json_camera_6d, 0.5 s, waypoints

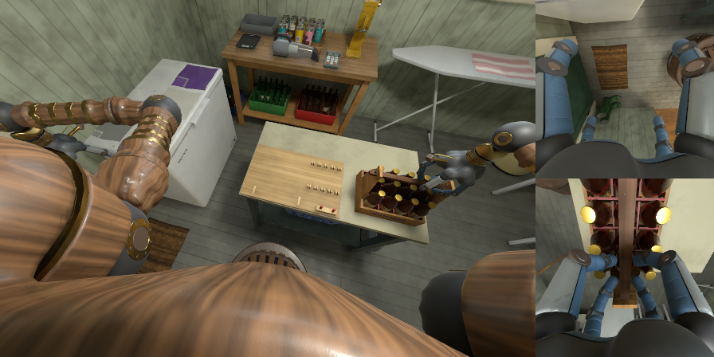R 659 20 729, -1 46 89, 86 -45 25, 46, tips 0 -33 179, 33 1 179, 1 33 179, -33 0 178. L -739 -41 749, 0 47 88, 90 -39 21, 195, tips 0 110 179, 110 0 179, 0 -110 179, -110 0 179. Base. Camera 882, 0 -46 -89
{"right": {"position": [0.659, 0.020, 0.729], "rotation": [-0.511, -0.765, 0.391, 0.859, -0.447, 0.248], "gripper": 0.046, "thumb": [0.000, -0.033, 0.179], "index": [0.033, 0.001, 0.179], "middle": [0.001, 0.033, 0.179], "ring": [-0.033, 0.000, 0.178]}, "left": {"position": [-0.739, -0.041, 0.749], "rotation": [-0.445, -0.792, 0.419, 0.896, -0.394, 0.206], "gripper": 0.195, "thumb": [0.000, 0.110, 0.179], "index": [0.110, 0.000, 0.179], "middle": [0.000, -0.110, 0.179], "ring": [-0.110, 0.000, 0.179]}, "base": [0.000, 0.000, 0.000]}

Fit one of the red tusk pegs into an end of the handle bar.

{"right": {"position": [0.587, 0.003, 0.679], "rotation": [-0.708, -0.630, 0.320, 0.706, -0.623, 0.336], "gripper": 0.045, "thumb": [0.000, -0.033, 0.179], "index": [0.033, 0.001, 0.179], "middle": [0.001, 0.033, 0.178], "ring": [-0.032, -0.001, 0.178]}, "left": {"position": [-0.739, -0.041, 0.749], "rotation": [-0.445, -0.791, 0.420, 0.896, -0.394, 0.205], "gripper": 0.195, "thumb": [0.000, 0.110, 0.179], "index": [0.110, 0.000, 0.179], "middle": [0.000, -0.110, 0.179], "ring": [-0.110, 0.000, 0.179]}, "base": [0.000, 0.000, 0.000]}
